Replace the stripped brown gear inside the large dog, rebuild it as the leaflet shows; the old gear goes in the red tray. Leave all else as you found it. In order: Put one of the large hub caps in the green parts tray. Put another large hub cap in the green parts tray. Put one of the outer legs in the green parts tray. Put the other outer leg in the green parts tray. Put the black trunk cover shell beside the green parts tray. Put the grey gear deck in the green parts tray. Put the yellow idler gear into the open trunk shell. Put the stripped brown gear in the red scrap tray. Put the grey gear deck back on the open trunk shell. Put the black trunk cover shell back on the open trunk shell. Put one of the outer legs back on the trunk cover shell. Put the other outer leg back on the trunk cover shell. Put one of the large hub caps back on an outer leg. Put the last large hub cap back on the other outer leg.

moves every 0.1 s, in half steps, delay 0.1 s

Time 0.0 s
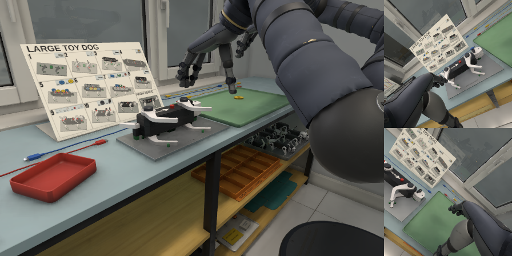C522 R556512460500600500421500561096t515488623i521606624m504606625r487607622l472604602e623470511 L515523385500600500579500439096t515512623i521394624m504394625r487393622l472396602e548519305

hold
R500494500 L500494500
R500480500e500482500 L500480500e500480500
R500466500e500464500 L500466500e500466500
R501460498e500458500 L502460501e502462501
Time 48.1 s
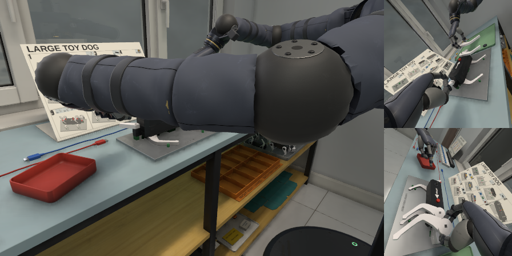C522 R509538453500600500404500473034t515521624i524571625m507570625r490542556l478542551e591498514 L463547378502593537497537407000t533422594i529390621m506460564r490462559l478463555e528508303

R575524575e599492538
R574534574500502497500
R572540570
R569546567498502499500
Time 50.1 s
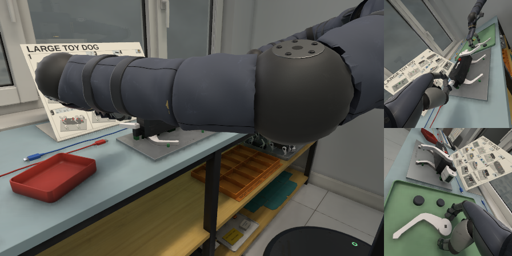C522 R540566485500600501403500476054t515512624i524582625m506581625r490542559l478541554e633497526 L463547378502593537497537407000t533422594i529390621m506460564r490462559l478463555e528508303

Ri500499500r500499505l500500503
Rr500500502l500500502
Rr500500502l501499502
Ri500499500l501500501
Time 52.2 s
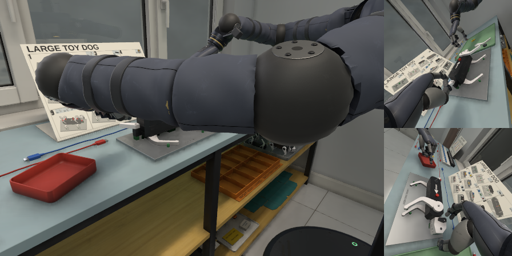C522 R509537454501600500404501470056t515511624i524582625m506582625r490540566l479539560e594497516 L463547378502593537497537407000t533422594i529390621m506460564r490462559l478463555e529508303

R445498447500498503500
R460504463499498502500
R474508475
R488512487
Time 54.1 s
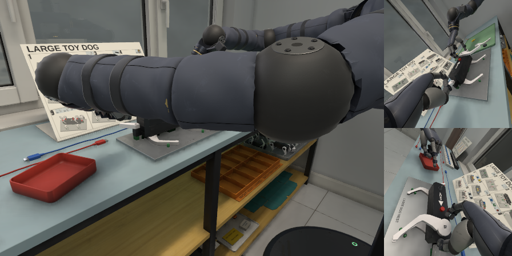C522 R497547443500600501405500468056t515511624i524582625m506582625r490540566l479539560e579502505 L463547378502593537497537407000t533422594i529390621m506460564r490462559l478463555e528507303

hold
hold
Rt500505500i500496500m500496500
Rt500512500i500488500m500488500
Rt500512500i500488500m500488500
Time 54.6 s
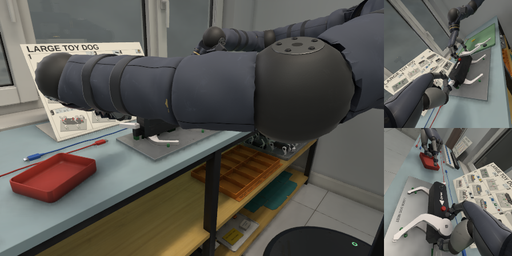C522 R497548442500600501405500468051t515514624i524580625m506580625r490540566l479539560e579503505 L463547378502593537497537407000t533422594i529390621m506460564r490462559l478463555e528507303

R502500501t500503500i500499500m500499500
Rt500510498i499497499m500498499r500500498l500500498
Rt501518496i499493498m500494497r500500497l501500497
Rt501520495i499490498m500492497r500500497
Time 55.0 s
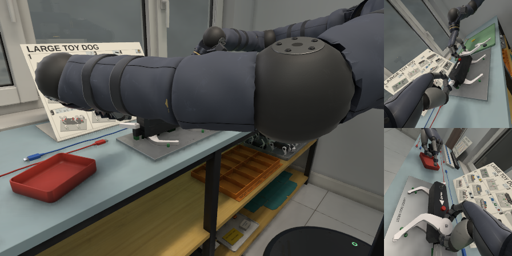C522 R497548442500600501405500468037t515522624i524574625m506573625r490540565l478539559e579502505 L463547378502593537497537407000t533422594i529390621m506460564r490462559l478463555e528507303

R499502502498500499500t501520495i499489498m500491497r500500497l501501497
R499504502497500497500m500491498r500500497
R499498502r500500497l500500498
R500490500r500500497l500500498
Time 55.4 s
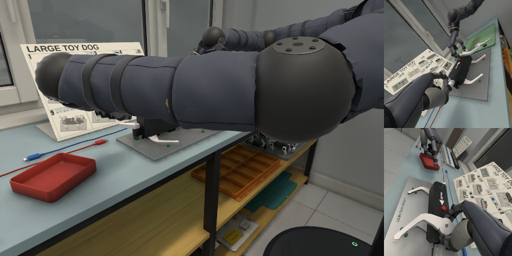C522 R497548443501600499405500468035t515522624i524573625m507572624r490540561l479540555e579503505 L463547378502593537497537407000t533422594i529390621m506460564r490462559l478463555e528507303

R500480500
R500470500t502520495r500501497l500501498
R500462500502500501500
R501460498
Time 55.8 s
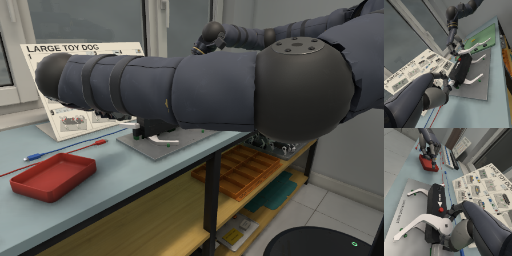C522 R497543443501600500405500468035t515522624i524573625m507572625r490540558l479540553e579501505 L463547378502593537497537407000t533422594i529390621m506460564r490462559l478463555e528507303

R501468498502500501500r499501499l500501499
R500480500
hold
Rr500502499l500500499
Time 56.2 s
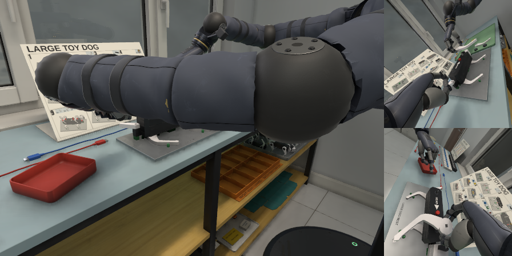C522 R497537443500600501405500468035t515522624i524573625m507572625r490541557l478542552e578498505 L463547378502593537497537407000t533422594i529390621m506460564r490462559l478463555e528507303

hold
hold
R502500510 L500486500
R506500524 L500470500
R512500550500502500500e529490525 L499452504
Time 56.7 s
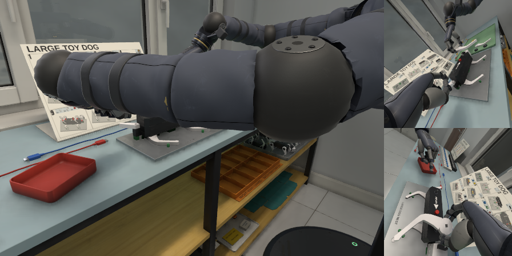C522 R497537444500600501405500468035t515523624i524573625m507572625r490543556l478542551e579498506 L463545378502593537497537407000t533422594i529390621m506460564r490462559l478463555e528507303

R518502571500504500500 L500446513
R521506589 L494464534
R522510598500504500500 L486496556
R521516602 L482540564
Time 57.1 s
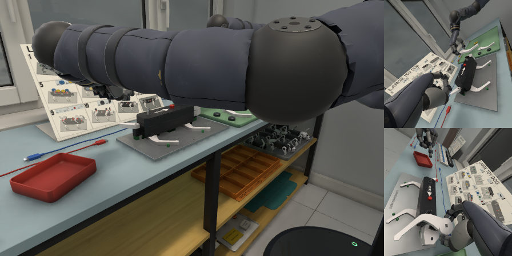C522 R501538460500600501404500470035t515523624i524573625m507572625r490543556l478541551e587497513 L462536383502593537497537407000t533422594i529390621m506460564r490462559l478463555e527504305

R522522600498504499500 L485574558e489524562
R522532598498504499500 L492590538e498530548
R520540594500504500500 L496586517
R519550585500504500500 L499572504
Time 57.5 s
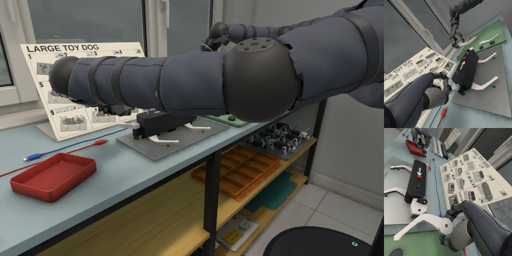C522 R505544482500600500404500473035t515523624i524573625m507572625r490543556l478541551e600498519 L459552393502593537497537407000t533422594i529390621m506460564r490462559l478463555e524508317

R517556578500504500500t503520495m499491498 L500550500
R513562559 L500532500
R509566539502502501500e513516500 L502520501
R504560520e504512498 L502514501
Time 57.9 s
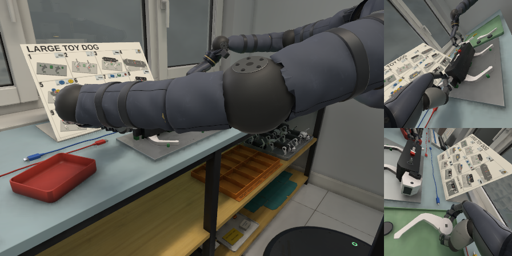C522 R508557497500600500403500475035t516523624i524573625m506572625r490543556l478541551e608501522 L459561394502592538497538408000t533422594i529388620m506460564r490462559l478463555e524513322

R502548507
R500534500
R500522500t501515497i499492499m500494498
R499512502t500505499i500497499m500498499 Li500504502
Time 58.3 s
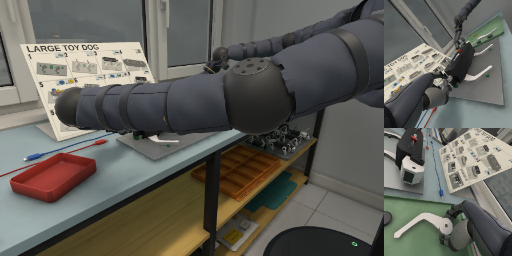C522 R508566498499600501403500476035t516523624i524573625m506572625r490543556l478541551e608504521 L459562394502592539497539408000t533422594i529387620m506460564r490462559l478463555e525514322

Rt500499500i500501500m500501500 Li500505502
Rt500498500i500502500m500502500 Li501506503
R500504500t500497500i500503500m500503500 Li501507503
Rt500495500i500504500m500504500 Li500507503
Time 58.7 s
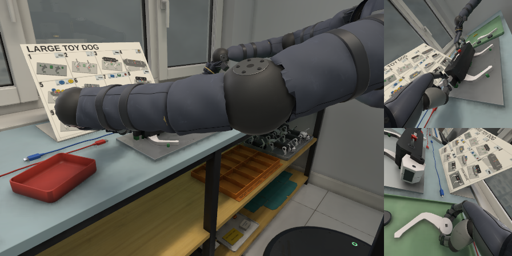C522 R508566498499600501403499476038t516521624i524575625m506574625r490543556l478541551e608505521 L459561394502592539497539408000t533422594i529387620m506460564r490462559l478463555e525514322

Rt500489500i500509500m500508500r500498503l501499504 Li500507503
Rt499488501i500509500r500497504l500499503 Li500508503
R497502500t499488501i500508500r500499505l501498506 L502512501
Ri500502500r500499503l500499503
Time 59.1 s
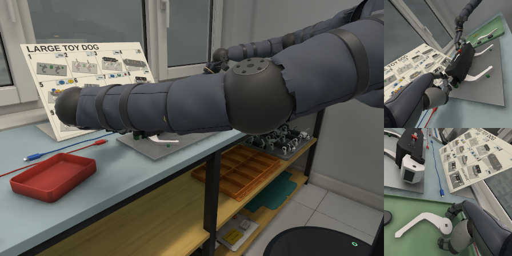C522 R508566498499600501403499476055t516513624i524584625m506582625r490541559l478540554e608505521 L459561394502592540497540408000t533422594i529388621m506460564r490462559l478463555e525514322

Rt499494500i500498500l500500503
Ri500497500r500500502l500500502 Li500508503
Rr500500502
Rt499499500r500500502l501500502
Ri500499500r500500502
Rt499500500r500500502l501500501 Li500509503
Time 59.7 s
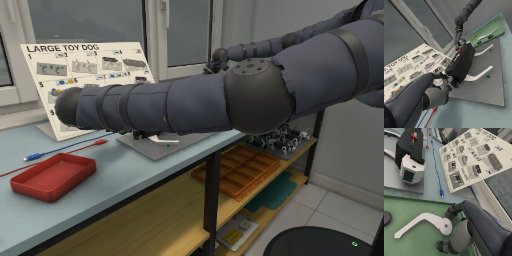C522 R508566498500600501403500476060t515508625i524583625m506582625r490540564l479539559e608505521 L459561394502592540497540408000t533422594i529388621m506460564r490462559l478463555e525514322

R500490500t500501500r500500502
R500476500t500502500
R497456500t500503500 Li500509503
R495442496t500497500i500506500m501506500 L501512498i500510503
R492442488498506499500t500494500i500508500m501508500
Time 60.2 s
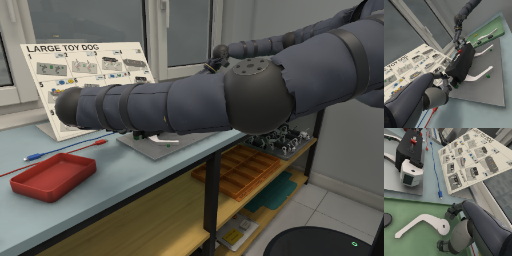C522 R508561498499600501403500476058t515509625i524582625m506582625r490540566l479539559e609503521 L459561394502592540497540408000t533422594i529389621m506460564r490462559l478463555e525514322

R490452478498512499500
R480448459500516500500m500503500
R470440443500522500500
R466444432500522500500e448482484 Li500510503
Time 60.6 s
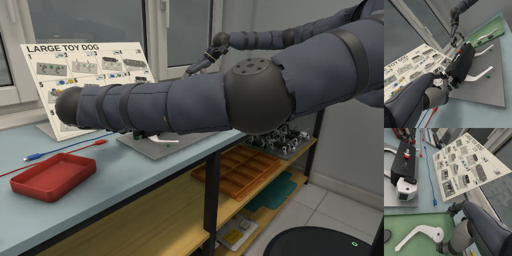C522 R506549493500600500401500484071t515504625i524590625m507590625r490540566l479539559e606500521 L459561394502592540497540408000t533422594i529390621m506460564r490462559l478463555e525514322

R468456433500520500500e443482480
R473470445500514500500
R478484458500512500500
R477488456500518500500
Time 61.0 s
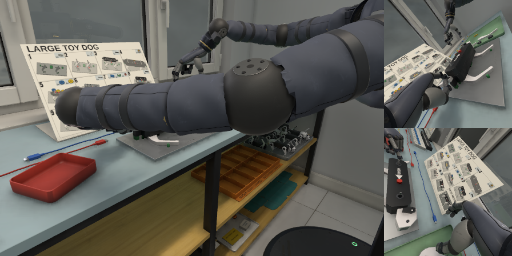C522 R500539479500600500400500498071t515504625i524590625m507590625r490540566l479539559e596497518 L459561394502592540497540408000t533422594i529389621m506460564r490462559l478463555e525514322

R475490447500524500500 Li500511503
R466492429500528500500
R456496413501532498500
R451498403501532498500e411498426
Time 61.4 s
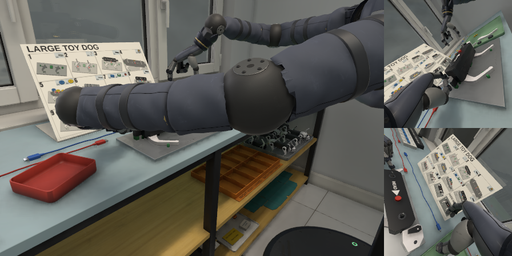C522 R495537468499600500401499515071t515504625i524590625m507590625r490540566l479539559e585497511 L459561394502592540497540408000t533422594i529390621m506460564r490462559l478463555e525514322

R453500399500530500500e413494417 Li500511504
R453502399500530500500e419494410
R453502401500530500500 Li499511504
R453500401500530500500
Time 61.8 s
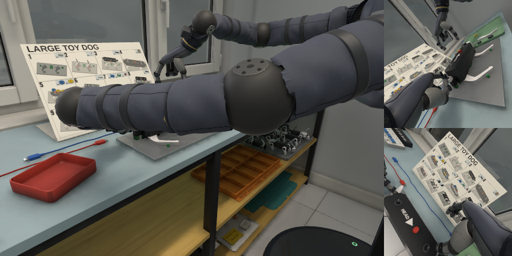C522 R485537446500600500407500538071t515504625i524590625m507590625r490540566l479539559e566496493 L459561394502592540497540408000t533422594i529389621m506460564r490462559l478463555e525514322

R453502401502530501500
R456502410502528501500 Li499512504
R461502422500524500500e463478392
R471500441500518500500e477468417
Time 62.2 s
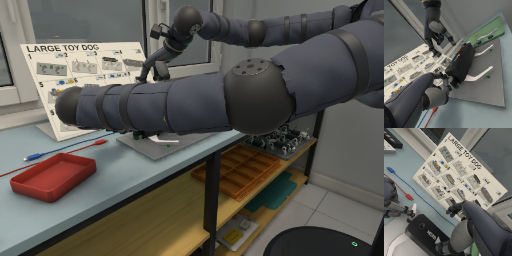C522 R476537425500600501418500557071t515504625i524590625m507590625r490540566l479539559e554496467 L459561394502592540497540408000t533422594i529389621m506460564r490462559l478463555e525514322

R480502459500512503500e486478440
R487510475499508502500
R490516487500504500500 Li500512503
R495520493
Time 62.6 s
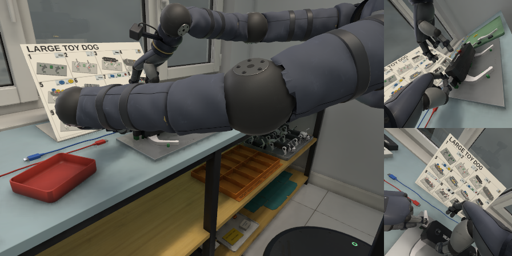C522 R471537415500600500425500566071t515504625i524590625m507590625r490540566l479539559e550491453 L459561394502592540497540408000t533422594i529390621m506460564r490462559l478463555e525514322

R497520497500500500500
R497514500
hold
R500502500
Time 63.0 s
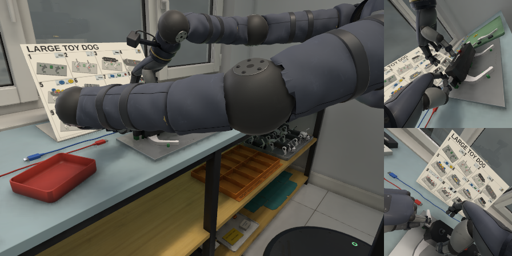C522 R471541414500600500425500566071t515504625i524590625m507590625r490540566l479539559e550493451 L459561394502592540497540408000t533422594i529390621m506460564r490462559l478463555e525514322

hold
R499502502
hold
hold
hold
Li499512504
hold
R497502500
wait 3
R499514502
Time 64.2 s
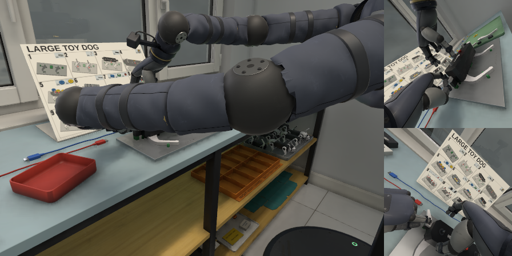C522 R471541414500600500425500566071t515504625i524590625m507590625r490540566l479539559e550493451 L459561394502592540497540408000t533422594i529390621m506460564r490462559l478463555e525514322

R499528502
R499542502500502500500
R500550500
R500542500
